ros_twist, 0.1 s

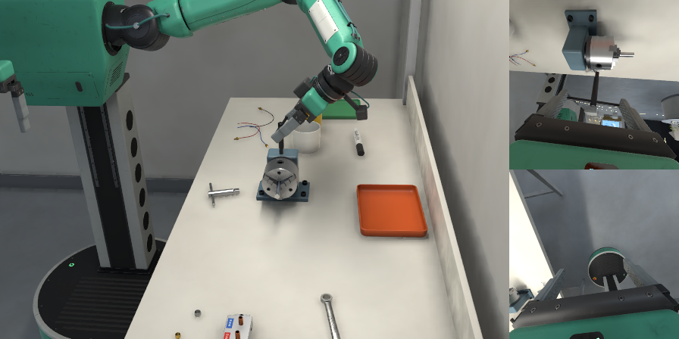R 569 100 303, 0 0 -100, 0 -100 0, 110. L 349 632 205, -11 -69 -71, 98 -18 2, 99. Camera 1511 750 756, -86 -14 -49, -13 99 -5

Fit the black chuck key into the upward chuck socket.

right_twist: {linear: {x: 0.000, y: 0.000, z: 0.000}, angular: {x: 0.00, y: 0.00, z: 0.00}}
right_gripper: {position: 0.110}
left_twist: {linear: {x: 0.005, y: -0.016, z: -0.076}, angular: {x: 0.00, y: 0.02, z: 0.09}}
left_gripper: {position: 0.089}
